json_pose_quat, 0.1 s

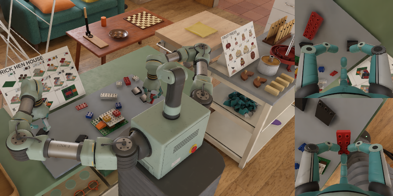R 361 -239 937, 1 0 -100, -100 5 -1, 22, tips 0 -19 133, 16 9 133, -16 10 133. L 533 316 950, 0 0 -100, 43 90 0, 32, tips 0 24 132, 21 -12 132, -20 -12 132. Base. Camera -456 632 1965, 53 -54 -65, -68 -73 6
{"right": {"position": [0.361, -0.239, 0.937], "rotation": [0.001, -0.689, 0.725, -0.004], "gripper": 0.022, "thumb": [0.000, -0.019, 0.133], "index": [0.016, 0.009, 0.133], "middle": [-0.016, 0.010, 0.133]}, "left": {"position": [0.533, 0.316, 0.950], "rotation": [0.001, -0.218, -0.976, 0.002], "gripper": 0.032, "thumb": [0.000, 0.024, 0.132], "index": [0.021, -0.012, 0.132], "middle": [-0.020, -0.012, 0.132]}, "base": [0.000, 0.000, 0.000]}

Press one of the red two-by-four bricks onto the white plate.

{"right": {"position": [0.371, -0.174, 0.947], "rotation": [0.000, -0.636, 0.771, 0.000], "gripper": 0.007, "thumb": [0.000, -0.010, 0.127], "index": [0.004, 0.002, 0.124], "middle": [-0.003, 0.002, 0.124]}, "left": {"index": [0.020, -0.012, 0.133]}}
